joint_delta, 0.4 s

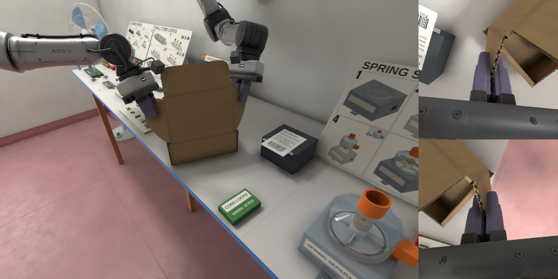R joints 30 36 -69 107 20 -67 36, 444 -121 173, 43 15 -89, 52 -85 11, 2. L joints 22 16 -29 84 40 -75 -51, 539 122 172, 21 -40 -89, -96 -27 -10, 2. Torso joints 588. Base. Camera 962 -313 446, -66 48 -58, 62 79 -5

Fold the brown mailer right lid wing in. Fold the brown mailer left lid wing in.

R428400569485350348772498 L409433562586305519811498 B500500500
